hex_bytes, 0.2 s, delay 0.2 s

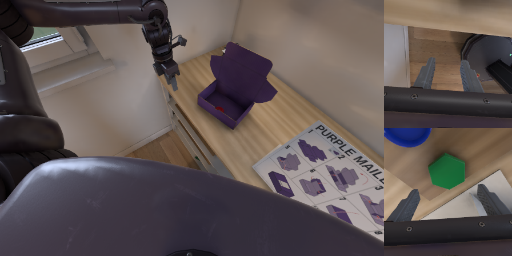R 675 551 6, -24 97 2, -6 0 -100, 93. L -87 438 443, 10 99 -3, 57 -8 -82, 40. Base. Camera 631, 0 88 47, 100 0 0

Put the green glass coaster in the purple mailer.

8408068FF7F67FE7E626C800800800800800800A2E800800800
